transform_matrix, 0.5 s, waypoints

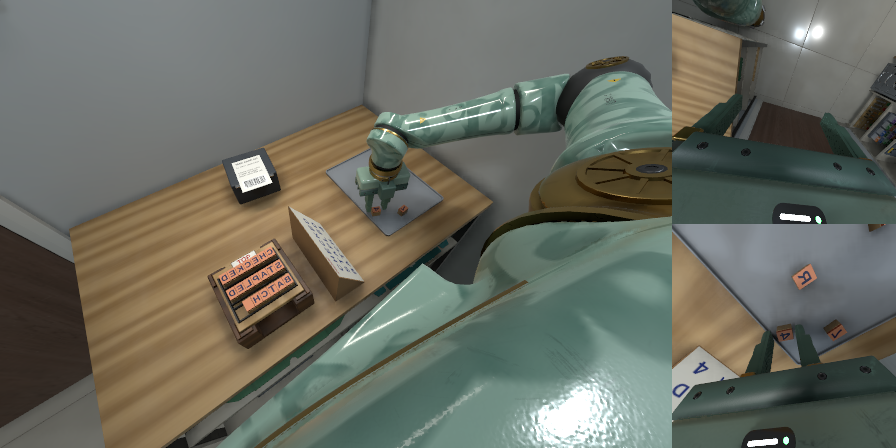R 377 -391 36, 0 0 -100, -47 -88 0, 31. L 334 462 348, 0 0 -100, 0 100 0, 110. Base. Head -40 56. Camera 129 -46 560, 43 -36 -83, -65 -76 0
right matrix: 0.881 -0.474 0.002 0.377 -0.474 -0.881 0.003 -0.391 0.000 -0.004 -1.000 0.036; gripper: 0.031
left matrix: -1.000 0.000 -0.001 0.334 0.000 1.000 0.000 0.462 0.001 0.000 -1.000 0.348; gripper: 0.110
base: 0.000 0.000 0.000
head: -0.701 0.976

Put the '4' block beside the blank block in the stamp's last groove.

right matrix: 0.880 -0.475 0.003 0.377 -0.475 -0.880 0.003 -0.391 0.001 -0.004 -1.000 0.025
left matrix: -1.000 0.000 0.000 0.334 0.000 1.000 0.000 0.462 0.000 0.000 -1.000 0.348
